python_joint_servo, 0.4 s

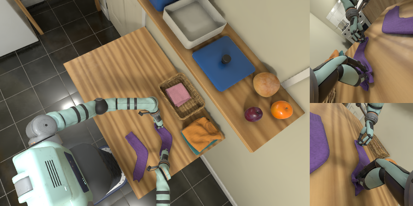R joints 47 55 -61 104 58 -47 38, 497 -149 13, 6 4 -100, 77 64 7, 0, tips 9 40 101, 17 42 103, 4 48 105. L joints 59 17 -36 51 101 -78 -41, 571 25 13, 1 -7 -100, -10 99 -7, 0, tips 16 -38 102, 24 -45 104, 4 -44 103. Torso joints 255. Base. Camera 345 -118 1221, 23 22 -95, 84 -54 8
right.servo_j([0.826, 0.963, -1.060, 1.814, 1.011, -0.824, 0.661])
right.gripper.move(0.000)
right.move_thumb(0.009, 0.040, 0.101)
right.move_index(0.017, 0.042, 0.103)
right.move_middle(0.004, 0.048, 0.105)
left.servo_j([1.026, 0.296, -0.624, 0.885, 1.758, -1.363, -0.716])
left.gripper.move(0.000)
left.move_thumb(0.016, -0.038, 0.102)
left.move_index(0.024, -0.045, 0.104)
left.move_middle(0.004, -0.044, 0.103)
torso.move(0.255)
base.move(0.000, 0.000, 0.000)

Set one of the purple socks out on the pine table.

right.servo_j([0.882, 1.049, -1.039, 1.953, 1.117, -0.932, 0.734])
right.move_thumb(0.016, 0.058, 0.091)
right.move_index(0.016, 0.028, 0.096)
right.move_middle(0.004, 0.039, 0.100)
left.servo_j([1.013, 0.389, -0.650, 1.136, 1.761, -1.432, -0.480])
left.move_thumb(0.017, -0.059, 0.091)
left.move_index(0.016, -0.030, 0.097)
left.move_middle(0.004, -0.038, 0.100)
